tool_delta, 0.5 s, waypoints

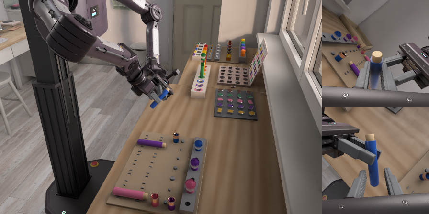R -27 558 1044, 46 83 33, 59 0 -80, 35. L 3 559 1072, 3 -7 -100, -66 -75 3, 19. Base. Camera 692, 0 50 87, 100 0 0

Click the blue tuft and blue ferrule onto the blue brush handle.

R493580495501479494503 L494495501509497513481 B500500500
